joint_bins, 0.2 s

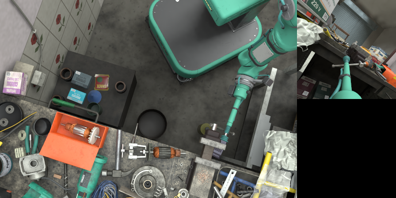R joints -79 39 53 88 75 -110 -9, 359 552 3, 76 65 0, 45 -54 71, 40. Torso joints 524. Camera 578 416 1007, -6 -11 -99, -88 47 0

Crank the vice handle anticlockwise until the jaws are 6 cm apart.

150 133 138 125 114 114 141 255 128
